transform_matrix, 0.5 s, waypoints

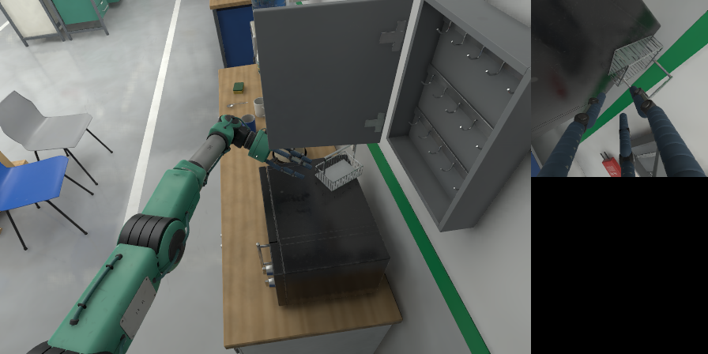R 585 826 1246, 83 -39 -41, 43 90 1, 56. Camera 437 89 2034, 1 68 -74, 99 -11 -9
matrix: -0.365 0.431 0.825 0.585 0.187 0.902 -0.389 0.826 -0.912 0.013 -0.410 1.246; gripper: 0.056

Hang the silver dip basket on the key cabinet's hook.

matrix: -0.358 0.489 0.796 0.600 0.209 0.872 -0.442 0.847 -0.910 0.008 -0.414 1.238
